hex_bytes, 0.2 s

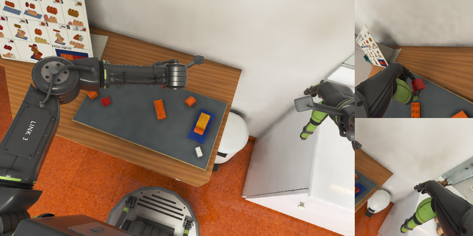R 311 499 207, 0 100 0, 32 0 95, 96, tips 15 -12 123, 21 106 124, 4 106 125, -13 107 122, -28 104 102. L -56 741 433, 0 100 0, 58 0 -82, 14, tips 15 -27 124, 16 -68 125, 7 -44 63, -10 -42 56, -22 -42 51. Base. Camera 1563, 0 93 36, 100 0 0

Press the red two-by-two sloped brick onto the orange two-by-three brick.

8008008008008008000008008008008008008008008008008008008008008008007FB8D077780C804B42FF7800800800800800800800800800800800800800800800800800800
